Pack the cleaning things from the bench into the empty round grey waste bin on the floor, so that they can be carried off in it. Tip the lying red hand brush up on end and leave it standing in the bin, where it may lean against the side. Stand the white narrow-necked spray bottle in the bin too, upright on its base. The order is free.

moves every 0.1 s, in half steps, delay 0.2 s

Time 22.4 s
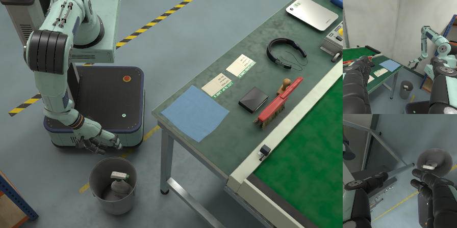C556 R448799408555583490420556521060t500458677i515540678m485540678e427659398 L542699561479507402405475518152t500592677i515409678m485409678e489637640

R546414486527528492500
R550416487525526492500
R555420489525522492500
R562422491525520492500
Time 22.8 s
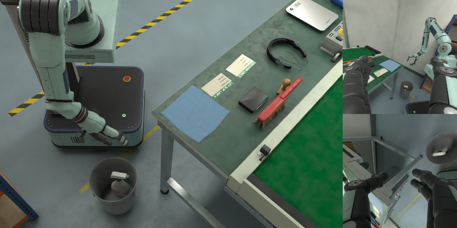C556 R457780405558581494431553549060t500458677i515540678m485540678e427638410 L542699561479507402405475518152t500592677i515409678m485409678e489637640

R567426494525520492500
R576428495527518492500
R585432497527516492500
R597436502527514494500
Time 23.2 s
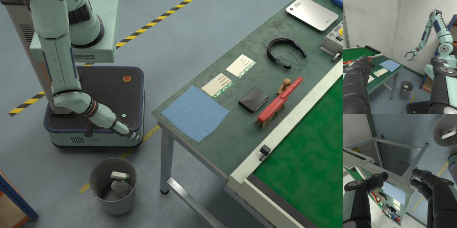C556 R470764404562579499442546567060t500458677i515540678m485540678e429624423 L542699561479507402405475518152t500592677i515409678m485409678e489637640

R606440505527512494500
R613448507525510494500
R618456510525506494500
R621466513524502497500
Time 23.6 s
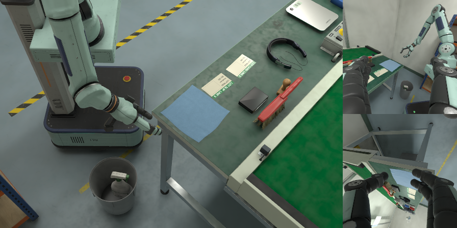C556 R491750404566575508451534580060t500458677i515540678m485540678e431617431 L542699561479507402405475518152t500592677i515409678m485409678e489637640

R624472516524500497500
R625480518522498495500
R623488519520494496500e553536475
R624492521520490496500
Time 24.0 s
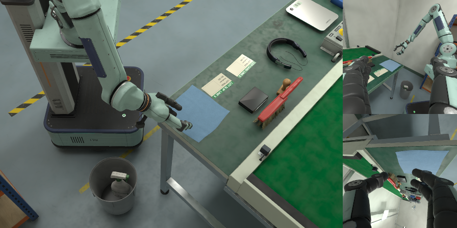C556 R517743408567571521452520586060t500458677i515540678m485540678e439619431 L542699561479507402405475518152t500592677i515409678m485409678e489637640

R625496520518488497500
R626498522518486497500
R626498522515484495500
R619498520513482496500
